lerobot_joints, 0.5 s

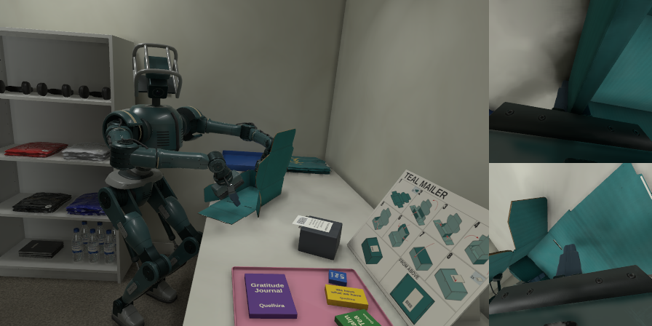R joints 86 42 -92 89 -78 57 -107, 543 -108 38, 17 51 -84, -45 -72 -53, 0. L joints 84 34 -86 77 96 -101 42, 490 193 21, -28 0 -96, -3 -100 1, 10. Torso joints 258. Base. Camera 1107 -1132 502, -45 86 -25, 87 48 7
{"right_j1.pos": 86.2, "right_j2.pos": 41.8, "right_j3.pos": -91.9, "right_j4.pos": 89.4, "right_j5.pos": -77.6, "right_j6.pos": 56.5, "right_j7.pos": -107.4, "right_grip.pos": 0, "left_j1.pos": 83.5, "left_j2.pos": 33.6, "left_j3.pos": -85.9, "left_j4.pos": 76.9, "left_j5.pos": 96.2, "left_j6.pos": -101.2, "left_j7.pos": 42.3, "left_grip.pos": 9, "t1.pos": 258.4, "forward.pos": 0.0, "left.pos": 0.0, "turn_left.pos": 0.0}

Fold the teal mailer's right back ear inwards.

{"right_j1.pos": 79.1, "right_j2.pos": 42.9, "right_j3.pos": -84.9, "right_j4.pos": 75.1, "right_j5.pos": -63.8, "right_j6.pos": 57.2, "right_j7.pos": -118.6, "right_grip.pos": 0, "left_j1.pos": 81.9, "left_j2.pos": 31.9, "left_j3.pos": -86.8, "left_j4.pos": 72.1, "left_j5.pos": 97.9, "left_j6.pos": -103.3, "left_j7.pos": 40.2, "left_grip.pos": 6, "t1.pos": 257.8, "forward.pos": -0.1, "left.pos": -0.1, "turn_left.pos": 0.0}
